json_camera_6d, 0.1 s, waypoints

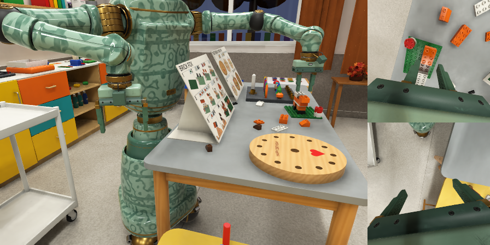R -172 13 708, 1 93 36, 99 -5 11, 110. L 525 -148 1070, 2 94 35, -99 -2 11, 40. Base. Camera 1110, -1 -94 -35
{"right": {"position": [-0.172, 0.013, 0.708], "rotation": [-0.120, -0.355, 0.927, 0.993, -0.053, 0.108], "gripper": 0.110}, "left": {"position": [0.525, -0.148, 1.070], "rotation": [-0.108, 0.351, -0.930, -0.994, -0.023, 0.107], "gripper": 0.040}, "base": [0.000, 0.000, 0.000]}

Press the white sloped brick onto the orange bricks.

{"right": {"position": [-0.172, 0.013, 0.709], "rotation": [-0.120, -0.354, 0.928, 0.993, -0.053, 0.108], "gripper": 0.110}, "left": {"position": [0.513, -0.165, 1.080], "rotation": [0.113, 0.348, -0.931, -0.993, 0.054, -0.100], "gripper": 0.044}, "base": [0.000, -0.001, 0.000]}
